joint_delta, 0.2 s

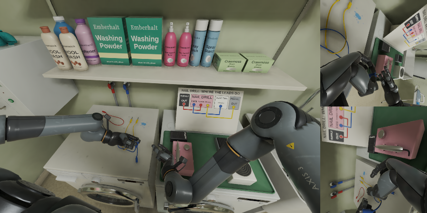R joints 94 13 -136 113 -12 -72 -78, 423 139 158, 49 87 2, 55 -29 -78, 17, tips 17 23 123, 26 69 125, 6 44 75, -13 40 67. L joints 5 97 -38 118 157 -35 35, 398 226 178, -12 -99 -8, -60 1 80, 0, tips 17 -33 107, 25 -55 109, 6 -45 63, -14 -43 57. Torso joints 791. Base. Camera 130 26 703, 71 23 -66, 31 -95 0

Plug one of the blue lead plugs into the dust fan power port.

R502502501503501500500499t500500500i499500500m500500499r500500499 L410458602477543450569501t502494498i499507496m500500500r500500500 T498 B500500500
